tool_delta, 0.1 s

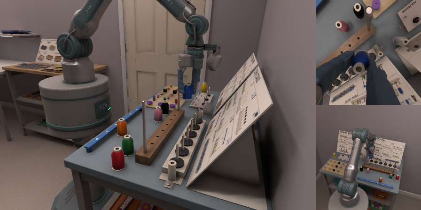R 142 240 770, -1 100 0, 98 1 22, 36. Base. Camera 395, 0 37 93, 100 -1 0

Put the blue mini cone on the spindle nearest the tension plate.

R474537507499499510489 B500500500
